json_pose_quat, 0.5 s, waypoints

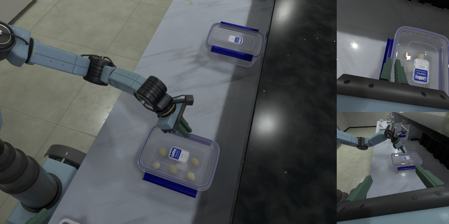R 464 -140 291, 13 91 -39, 98 -6 20, 110. L 625 265 101, 59 -1 -81, -2 -100 -1, 10. Camera 692 -174 879, -16 53 -83, 95 32 2
{"right": {"position": [0.464, -0.140, 0.291], "rotation": [0.314, -0.567, -0.610, -0.456], "gripper": 0.110}, "left": {"position": [0.625, 0.265, 0.101], "rotation": [0.000, 0.951, -0.009, 0.309], "gripper": 0.010}}

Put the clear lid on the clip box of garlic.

{"right": {"position": [0.464, -0.141, 0.291]}, "left": {"rotation": [0.001, 0.951, -0.009, 0.308], "gripper": 0.000}}
